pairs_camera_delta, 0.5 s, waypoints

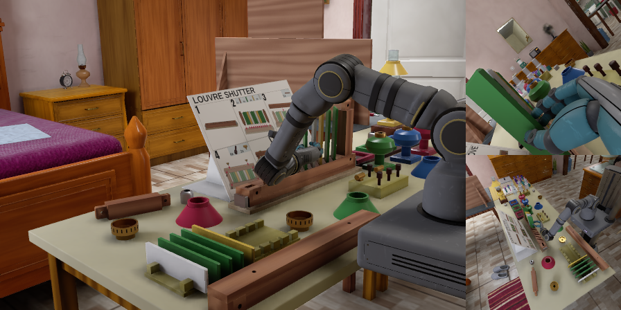R 206 -23 1485, 4 -25 97, 100 -1 -5, 14, tips 13 26 105, 20 52 105, 6 53 106. Base. Camera 479, -3 -97 -25

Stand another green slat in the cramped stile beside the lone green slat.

position x=-84 y=+34 z=-173 rotation rx=-25.7 ry=-9.5 rz=-12.9 grip=+1 thumb thumb_x=+0 thumb_y=+0 thumb_z=+0 index index_x=+0 index_y=+0 index_z=+0 middle middle_x=+0 middle_y=-1 middle_z=+0 | base forward=+0 left=+0 turn_left=+0.0
